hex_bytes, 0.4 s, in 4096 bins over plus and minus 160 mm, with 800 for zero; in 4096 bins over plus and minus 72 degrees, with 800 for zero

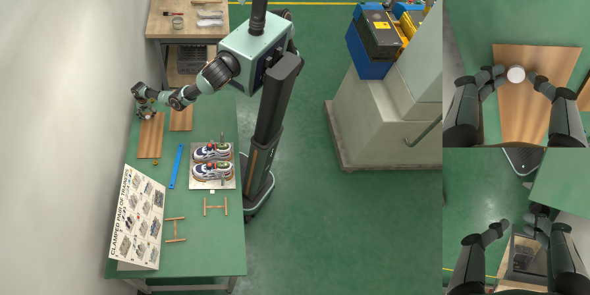R 158 1303 1432, 0 100 1, -93 1 -37, 22, tips 0 -20 146, 12 19 146, -12 19 146. L -431 1438 1155, 0 100 0, 100 0 3, 38, tips 0 28 145, 12 -27 146, -12 -26 146. Base. Camera 2323, 2 84 54, 100 -2 0

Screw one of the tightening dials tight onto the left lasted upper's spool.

800800800800800800D2D8008008008008008008008008007FD803800800800800BE68007BB8018008348018008497FF800800800
